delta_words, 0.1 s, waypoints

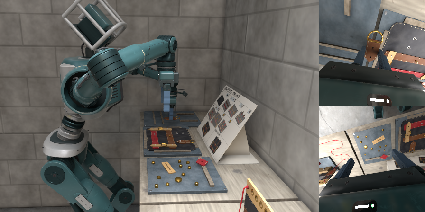R 25 255 946, 0 100 0, -7 0 100, 110. L 73 481 1493, 0 100 0, 8 0 -100, 35. Base. Camera 539, 0 27 96, 100 -2 0

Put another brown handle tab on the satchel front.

R right 0 L right 24 near 58 ccw 1 close 10 B500500500
